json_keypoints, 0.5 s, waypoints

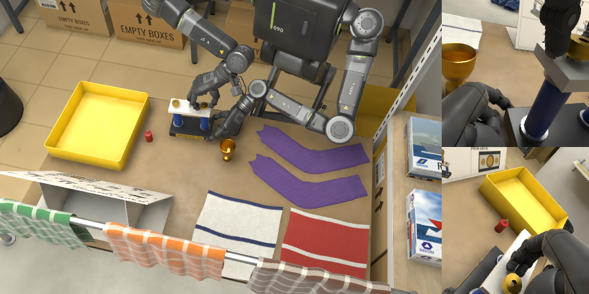R 413 -139 154, 2 -3 -100, 55 -83 4, 30, tips 15 24 124, 23 69 126, 7 70 125, -10 41 63, -22 40 57. L 405 -122 18, 30 -70 -64, -92 -39 0, 51, tips 15 -2 125, 15 -91 125, 6 -45 63, -10 -43 56, -22 -41 51. Base. Camera 1099 304 1173, -47 -26 -84, -50 87 1
{"right": {"points": [410.6, -134.3, 273.8, 398.7, -117.5, 152.9, 426.4, -159.6, 154.9], "thumb": [15.2, 23.9, 124.3], "index": [23.4, 68.9, 125.5], "middle": [6.6, 69.7, 125.1], "ring": [-9.9, 41.0, 62.7], "little": [-21.9, 39.6, 56.7]}, "left": {"points": [368.3, -37.7, 95.3, 372.3, -136.2, 18.3, 437.1, -108.4, 18.4], "thumb": [15.3, -2.3, 124.5], "index": [15.5, -90.6, 125.2], "middle": [6.4, -45.0, 62.8], "ring": [-10.0, -43.1, 55.8], "little": [-22.0, -41.5, 50.8]}, "base": [0.0, 0.0, 0.000]}

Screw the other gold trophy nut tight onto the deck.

{"right": {"points": [408.0, -138.5, 275.5, 387.8, -131.4, 154.7, 435.5, -148.0, 156.3], "thumb": [15.3, 23.7, 124.3], "index": [23.4, 69.0, 125.5], "middle": [6.6, 69.4, 125.1], "ring": [-9.9, 40.0, 65.5], "little": [-21.7, 39.6, 59.1]}, "left": {"points": [368.3, -37.7, 95.4, 379.2, -133.2, 18.4, 430.2, -111.3, 18.5], "thumb": [17.4, -37.6, 120.5], "index": [18.0, -54.1, 120.2], "middle": [6.4, -45.1, 62.7], "ring": [-10.2, -43.3, 55.7], "little": [-21.7, -41.4, 50.7]}}
